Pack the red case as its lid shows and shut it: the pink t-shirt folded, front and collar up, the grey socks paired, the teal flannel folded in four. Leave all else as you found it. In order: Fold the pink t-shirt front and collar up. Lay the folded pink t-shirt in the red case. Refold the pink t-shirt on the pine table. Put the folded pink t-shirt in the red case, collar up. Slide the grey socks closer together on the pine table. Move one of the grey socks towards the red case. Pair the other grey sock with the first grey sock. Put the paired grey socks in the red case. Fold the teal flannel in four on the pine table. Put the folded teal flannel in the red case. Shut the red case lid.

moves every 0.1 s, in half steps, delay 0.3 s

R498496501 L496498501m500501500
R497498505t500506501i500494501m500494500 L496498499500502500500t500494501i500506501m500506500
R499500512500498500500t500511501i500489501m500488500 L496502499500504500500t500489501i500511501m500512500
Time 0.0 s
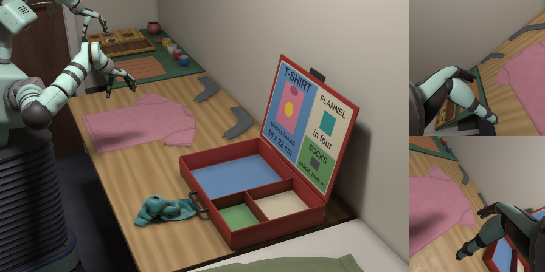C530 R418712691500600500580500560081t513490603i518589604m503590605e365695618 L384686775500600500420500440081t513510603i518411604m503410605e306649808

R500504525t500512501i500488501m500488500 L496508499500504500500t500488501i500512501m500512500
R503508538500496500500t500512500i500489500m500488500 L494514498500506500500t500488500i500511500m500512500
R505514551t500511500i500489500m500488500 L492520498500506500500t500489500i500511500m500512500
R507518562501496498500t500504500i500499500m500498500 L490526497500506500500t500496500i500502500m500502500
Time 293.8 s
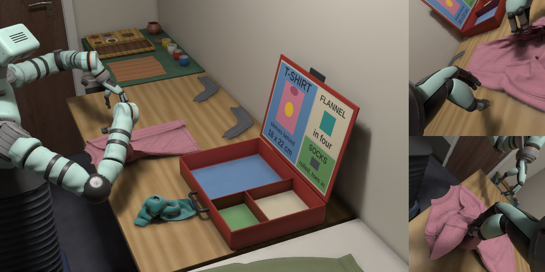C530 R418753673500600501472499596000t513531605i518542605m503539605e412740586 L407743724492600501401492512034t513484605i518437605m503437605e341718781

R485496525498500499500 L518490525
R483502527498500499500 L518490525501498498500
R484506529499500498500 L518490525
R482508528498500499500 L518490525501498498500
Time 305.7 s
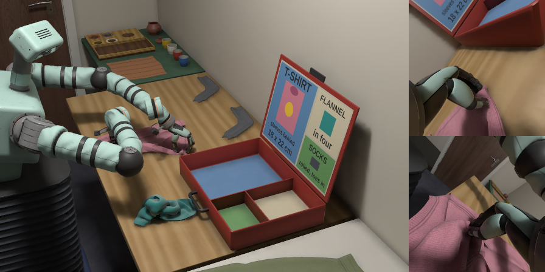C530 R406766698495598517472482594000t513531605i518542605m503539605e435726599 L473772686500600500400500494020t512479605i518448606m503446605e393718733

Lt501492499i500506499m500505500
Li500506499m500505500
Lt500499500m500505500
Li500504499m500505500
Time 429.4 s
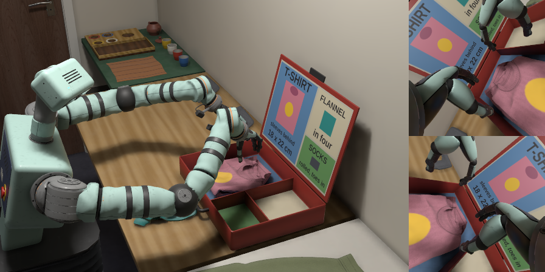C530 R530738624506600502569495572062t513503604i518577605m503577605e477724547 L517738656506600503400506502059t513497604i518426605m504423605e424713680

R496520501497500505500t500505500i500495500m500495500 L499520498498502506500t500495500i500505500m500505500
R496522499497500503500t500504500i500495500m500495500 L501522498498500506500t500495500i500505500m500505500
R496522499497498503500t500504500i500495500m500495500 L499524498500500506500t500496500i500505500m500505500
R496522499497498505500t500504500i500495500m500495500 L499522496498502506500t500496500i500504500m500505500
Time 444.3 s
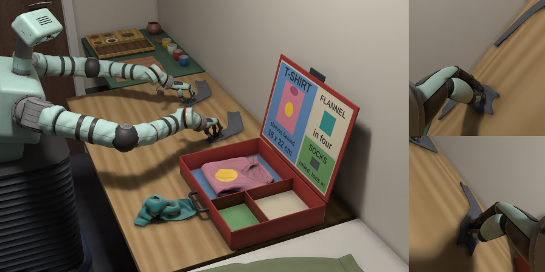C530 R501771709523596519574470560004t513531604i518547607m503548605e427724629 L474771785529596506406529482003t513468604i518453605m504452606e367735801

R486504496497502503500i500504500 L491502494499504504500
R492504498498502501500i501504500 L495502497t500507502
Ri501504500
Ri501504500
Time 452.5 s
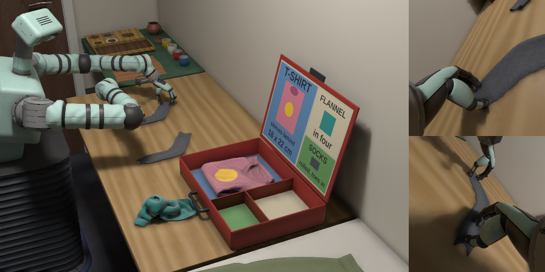C530 R419771743500600500590500543031t513518604i517561605m503561605e429723664 L450772785500600500401500517028t512481605i518441605m503441605e357735812

Rt500501500i500498500 Lt501500500i499500501
Rt499497501 Lm500499501
Rt499496501i500501501
Rt500506499i500495499m500497500 Lt500495500i500505500m500505500
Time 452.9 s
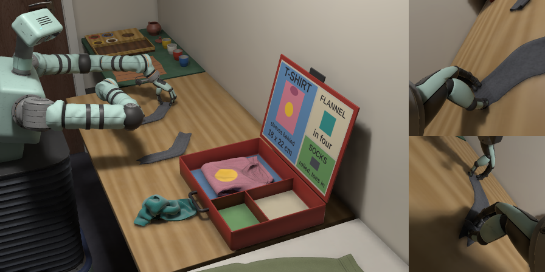C530 R419772743500600500590500543015t513528603i517554604m503556604e429723664 L450772785500600500401500517028t512481604i517441606m503441605e357735812

R502500501t502520493i500486496m500492498 Li500507500
R504500501t504531484i499479491m500488496 Lt500495500i500507500m500505500
Rt504526485i499482491m501489496 Lt500495500i500507500m500505500
R502498501t504522487i497482492m501491497 Li500507499m500505500
R504498501t503521488 Lt500495500i500508499m500505500
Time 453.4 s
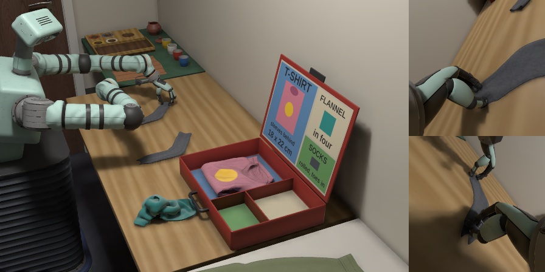C530 R420772743500600500590500543000t513538600i520547603m503549602e429723664 L450772784501600500401500517018t513477605i517446606m503445605e357735812

R504498501t504521487i497481491m500492497 Lt500495500i500507500m500505500
R504498501t506523486i499479489m500490496 Lt500495500i500505500m500505500
R504500501i499478489 Lt500495500i500506499m500505500
R504500501 Lt500494500i500506498m500505500
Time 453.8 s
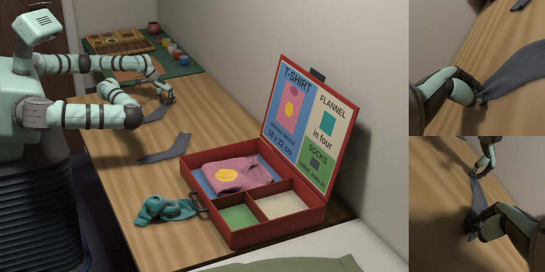C530 R421772744500600500590500543000t511540600i517548604m504547603e429723664 L450772785500600500401500517006t513472605i517454606m503451605e357735812

R504500501t505524486i498478489m501490496 Lt500493500m500505500
R506500502t505525485m501490495 Lt500497499m500506499
Ri498478488m501489495 Lt500494498i500502499m500502499
R502500501t506526484i498477488 Lt502479492i498512495m501506496
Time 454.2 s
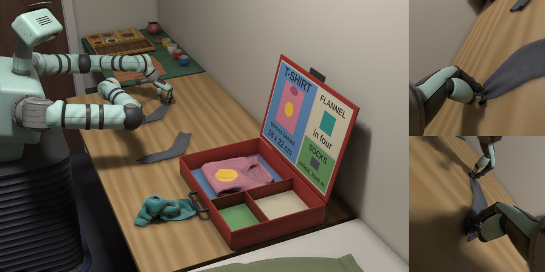C530 R421772744500600500590500543000t512539600i519547604m503546604e429723664 L450771784500600500401500517000t512470606i518457606m503457606e357735812

Lt504465483i497521489m501510494
Rm500488494 Lt507458474i498528484m501514492
Ri498476487
Lm501513492
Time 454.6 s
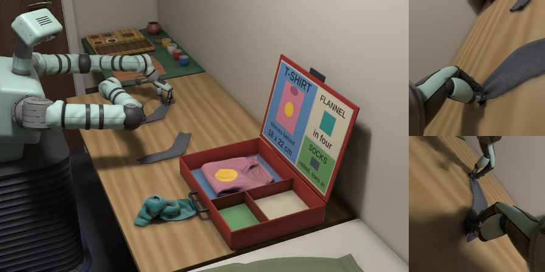C530 R422772744500600500590500543000t512539601i518547605m505546604e429723664 L450772784500600500401500517000t511468605i515457606m504458605e357735812

hold
hold
Lt507460475
hold
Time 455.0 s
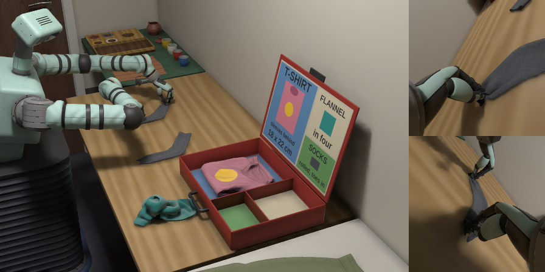C530 R422771744500600500590500543000t513539601i518546605m507546604e429723664 L450772784500600500401500517000t511467605i518459605m503459605e357735812

hold
R500494500 L498494499
R501486498 L498484499
R499474498 L499472498
R497464497 L499462496
R497460495t504527483 L497458495
R500458494 L500458494
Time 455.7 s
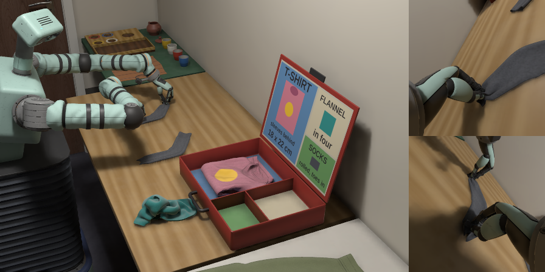C530 R423769744500600500590500543000t513539601i518547605m507546605e429721664 L450769785500600500401500516000t511467605i518459605m503459605e358733813

R504460486 L503460488
R506458479 L506460479
R509456467 L509456465
R512454455 L512454455
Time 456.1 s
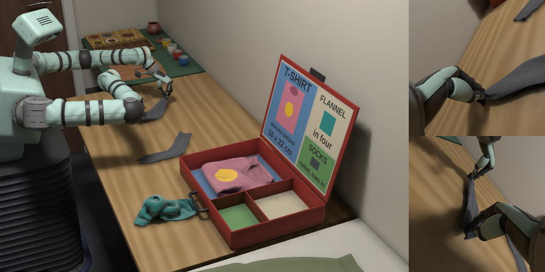C530 R423761743500600500590500543000t514539601i518547605m507547605e430715663 L450761783500600500401500516000t511467605i518459605m503459605e359729813

R516456446 L514456446
R519462443 L517460442
R516472444498500499500 L517470442
R516480444 L515480444t508460475
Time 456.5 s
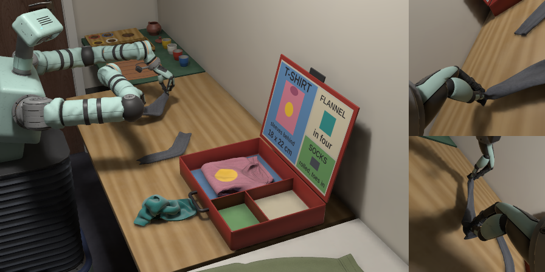C530 R426751734500600501590500543000t514539601i518547605m507547605e431709653 L453751774500600500401500517000t511467605i518459605m503459605e365724808

R516488444 L515488444
R517496442 L516494444
R519496441 L518498439
R521498435 L519498435
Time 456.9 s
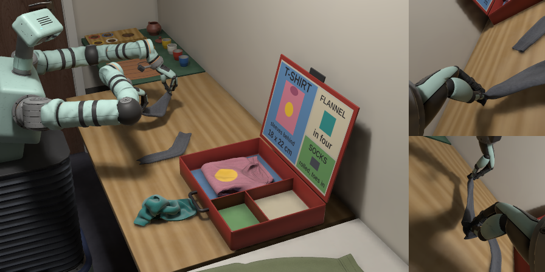C530 R430747721500600500590500544000t514539601i518547605m507547605e430706639 L458747762500600500401500516000t511466605i518459605m503459605e372720801

R520498431 L520498431
R521498429 L521496429
R522496429 L520496431
R522496431 L520498431
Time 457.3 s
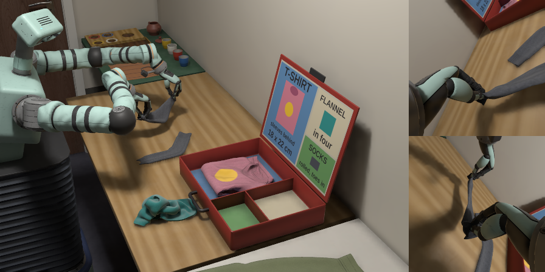C530 R435747707500600500590500544000t514539601i518547605m507547605e426706623 L463747747500600500401500517000t510466605i518460605m503458605e378719790

R521496433 L520498433
R519498435 L519496437
R518498440 L515496442
R515496448 L514496448
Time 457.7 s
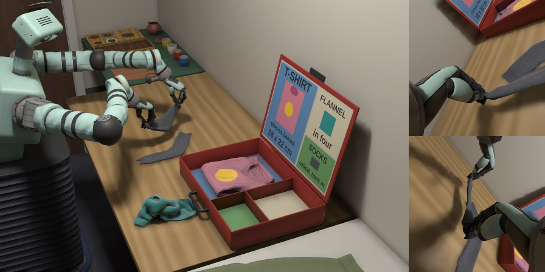C530 R440747691500600500590500544000t514539601i518547605m507547605e417703606 L468747731500600500401499517000t509466605i518460605m503458606e384717775

R513496456 L512496455
R510496463 L510498463
R507496475 L505496474
R504496486 L502496486
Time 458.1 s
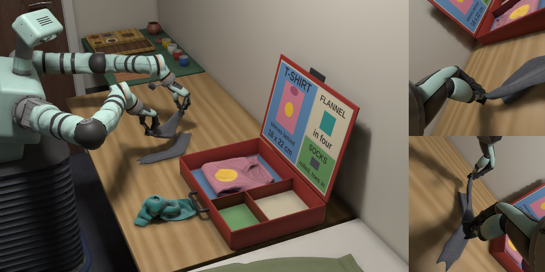C530 R444747679500600500590500544000t514539601i518547605m507547605e407699596 L472747719500600500401499517000t509465604i518461605m503457606e386714762

R500498494 L499496496
hold
R498496501
hold
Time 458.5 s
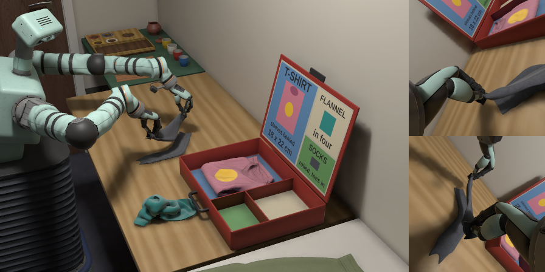C530 R446747675500600500590500544000t514539601i518547605m507547605e404697593 L473747715500600500401500517000t509465604i518461605m503457606e386712756

hold
hold
L493498502
R497498503 L493498504
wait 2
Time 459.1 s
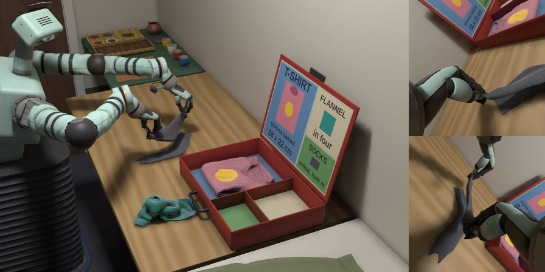C530 R446747675500600500590500543000t514539601i518547605m507547605e404697593 L473747715500600500401500517000t509465604i518461605m503457606e386713756

hold
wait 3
R500498500497500495500 L498496499497500495500
R503498497494500490500 L501498498494500490500
R508500492493500488500 L505502495491500487500
